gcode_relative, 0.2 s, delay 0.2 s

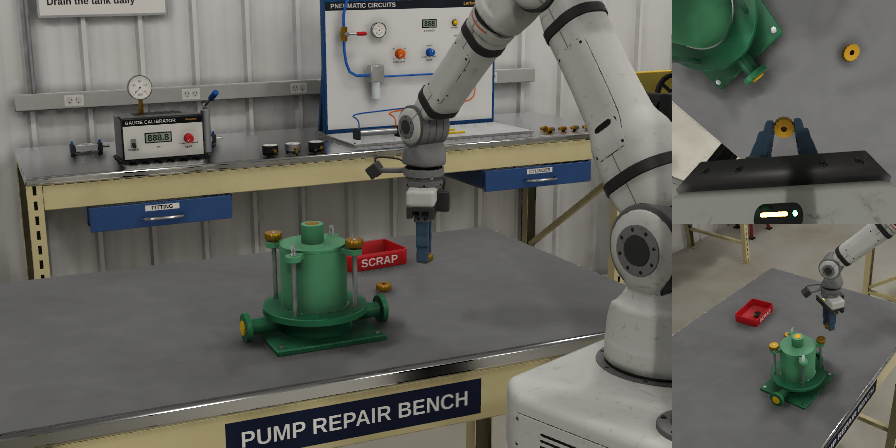R 563 -72 116, 0 -1 -100, 62 -79 1, 28. Camera -557 1069 544, 74 -63 -23, -65 -76 -2

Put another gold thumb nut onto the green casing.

G91 G1 X5.7 Y39.9 Z29.7 A0.2 B0.3 C22.2 S17.8
